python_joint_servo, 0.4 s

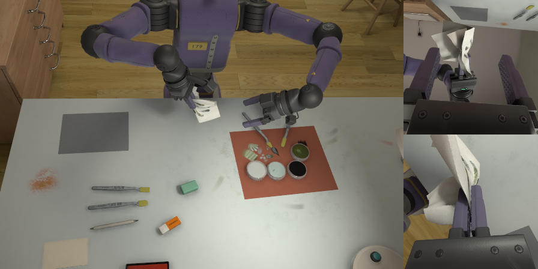R joints 112 46 -82 108 -69 79 0, 372 -60 181, 7 42 -91, 91 -41 -12, 2. L joints 122 51 -118 87 -20 67 96, 399 96 168, -14 -80 -58, 99 -17 0, 68. Torso joints 243. Camera 983 -156 958, -54 12 -83, 8 99 9
right.servo_j([1.954, 0.803, -1.434, 1.887, -1.209, 1.379, 0.004])
right.gripper.move(0.002)
left.servo_j([2.138, 0.889, -2.052, 1.526, -0.356, 1.174, 1.682])
left.gripper.move(0.068)
torso.move(0.243)

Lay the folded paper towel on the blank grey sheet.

right.servo_j([2.023, 0.810, -1.525, 1.893, -1.174, 1.327, 0.742])
right.gripper.move(0.000)
left.servo_j([2.151, 0.884, -2.058, 1.519, -0.372, 1.185, 1.693])
